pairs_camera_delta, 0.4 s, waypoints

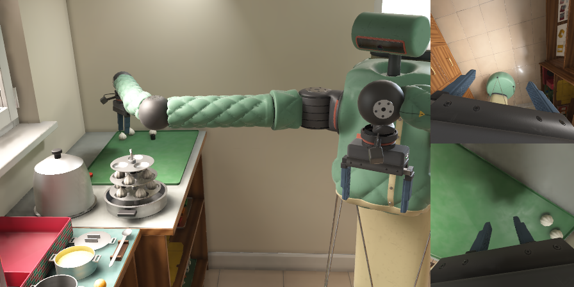R -397 -62 2224, -4 95 30, -60 -26 76, 48. L 329 115 1061, 5 93 36, -84 -16 52, 110. Base. Camera 830, -5 -93 -36

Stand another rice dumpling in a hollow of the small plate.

R: position x=-37 y=-8 z=+136 rotation rx=+3.9 ry=+1.5 rz=-4.6 | L: position x=+0 y=+0 z=+0 | base forward=+0 left=+0 turn_left=+0.0
